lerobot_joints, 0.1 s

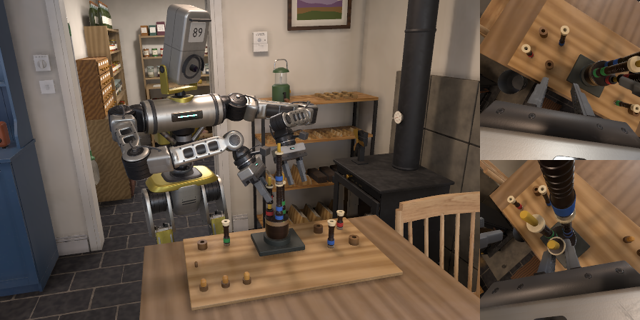R joints 75 4 -80 90 -125 72 38, 470 139 180, 37 40 -84, 73 -69 -1, 18. L joints 58 74 -60 133 -122 81 61, 414 280 188, 48 3 -88, 6 -100 0, 45. Torso joints 438. Base. Camera 1415 -381 658, -87 39 -31, 42 91 -4
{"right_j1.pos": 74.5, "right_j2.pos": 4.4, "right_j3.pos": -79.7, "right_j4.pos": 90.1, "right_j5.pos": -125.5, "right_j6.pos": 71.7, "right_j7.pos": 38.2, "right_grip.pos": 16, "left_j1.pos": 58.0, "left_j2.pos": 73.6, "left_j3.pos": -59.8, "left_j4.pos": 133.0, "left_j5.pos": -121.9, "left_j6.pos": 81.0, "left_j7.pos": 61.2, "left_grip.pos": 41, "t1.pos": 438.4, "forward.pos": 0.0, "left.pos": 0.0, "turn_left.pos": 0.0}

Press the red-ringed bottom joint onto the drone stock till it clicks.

{"right_j1.pos": 73.4, "right_j2.pos": 4.7, "right_j3.pos": -80.6, "right_j4.pos": 90.0, "right_j5.pos": -126.6, "right_j6.pos": 70.7, "right_j7.pos": 38.3, "right_grip.pos": 0, "left_j1.pos": 58.0, "left_j2.pos": 73.6, "left_j3.pos": -59.8, "left_j4.pos": 133.0, "left_j5.pos": -121.9, "left_j6.pos": 81.0, "left_j7.pos": 61.2, "left_grip.pos": 41, "t1.pos": 438.4, "forward.pos": 0.0, "left.pos": 0.0, "turn_left.pos": 0.0}
